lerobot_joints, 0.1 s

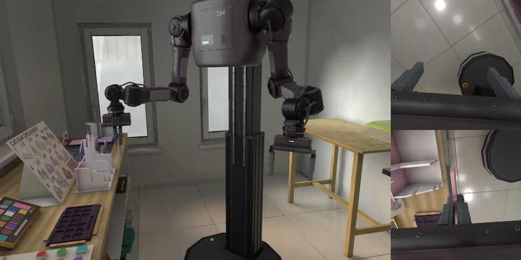R joints -3 8 -3 100 50 -100 84, 410 -305 942, 0 0 -100, -76 65 0, 4. L joints -30 -8 43 116 -62 -68 31, 245 371 902, 17 3 -99, 17 -99 0, 110. Torso joints 920. Base. Camera 1093 689 1251, -75 -62 -22, -64 77 -3
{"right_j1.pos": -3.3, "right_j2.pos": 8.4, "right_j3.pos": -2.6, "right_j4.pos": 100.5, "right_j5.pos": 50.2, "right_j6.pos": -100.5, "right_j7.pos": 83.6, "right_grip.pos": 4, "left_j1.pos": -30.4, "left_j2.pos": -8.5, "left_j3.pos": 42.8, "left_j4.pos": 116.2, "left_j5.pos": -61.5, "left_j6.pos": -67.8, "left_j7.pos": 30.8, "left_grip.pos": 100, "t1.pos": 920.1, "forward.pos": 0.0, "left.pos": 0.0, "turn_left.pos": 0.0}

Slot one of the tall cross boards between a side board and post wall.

{"right_j1.pos": -1.6, "right_j2.pos": 7.8, "right_j3.pos": -1.4, "right_j4.pos": 98.3, "right_j5.pos": 49.7, "right_j6.pos": -99.9, "right_j7.pos": 82.7, "right_grip.pos": 0, "left_j1.pos": -30.4, "left_j2.pos": -8.5, "left_j3.pos": 42.7, "left_j4.pos": 116.1, "left_j5.pos": -61.5, "left_j6.pos": -67.8, "left_j7.pos": 30.8, "left_grip.pos": 100, "t1.pos": 920.1, "forward.pos": 0.0, "left.pos": -0.1, "turn_left.pos": 0.0}
